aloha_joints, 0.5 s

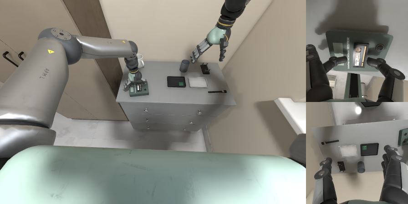R joints 125 28 -124 75 -83 33 40, 617 -267 312, 0 0 -100, 0 100 0, 126, tips 0 -75 145, 23 74 147, 0 74 147, -23 74 147. L joints 96 14 -126 65 -59 22 -115, 635 140 43, -3 -4 -100, 16 -99 4, 44, tips 0 32 129, 23 -99 133, 0 -30 131, -23 -102 129. Torso joints 760. Camera 125 2 652, 52 2 -85, 4 -100 0
[1.677, 0.238, -2.197, 1.142, -1.030, 0.377, -2.008, 0.35, 0.000, 0.032, 0.129, 0.023, -0.099, 0.133, 0.000, -0.030, 0.131, -0.023, -0.102, 0.129, 2.180, 0.494, -2.163, 1.312, -1.454, 0.576, 0.691, 1.00, 0.000, -0.075, 0.145, 0.023, 0.074, 0.147, 0.000, 0.074, 0.147, -0.023, 0.074, 0.147, 0.760]

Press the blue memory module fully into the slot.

[1.743, 0.169, -2.260, 1.151, -1.165, 0.363, -1.985, 0.52, 0.000, 0.042, 0.140, 0.023, -0.102, 0.129, 0.000, -0.041, 0.142, -0.023, -0.102, 0.130, 2.180, 0.494, -2.163, 1.311, -1.454, 0.576, 0.691, 1.00, 0.000, -0.075, 0.145, 0.023, 0.074, 0.147, 0.000, 0.074, 0.147, -0.023, 0.074, 0.147, 0.760]
